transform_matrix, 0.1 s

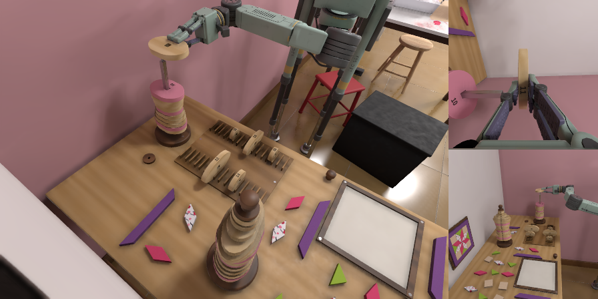R 743 -379 360, 97 -23 -8, 6 -8 99, 15. Base. Camera 1310 16 695, -61 -24 -76, -43 90 6
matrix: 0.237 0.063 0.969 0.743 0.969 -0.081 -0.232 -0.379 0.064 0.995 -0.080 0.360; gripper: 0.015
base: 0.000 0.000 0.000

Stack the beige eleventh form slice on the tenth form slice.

matrix: 0.175 0.010 0.984 0.736 0.984 -0.008 -0.175 -0.410 0.006 1.000 -0.011 0.346; gripper: 0.008
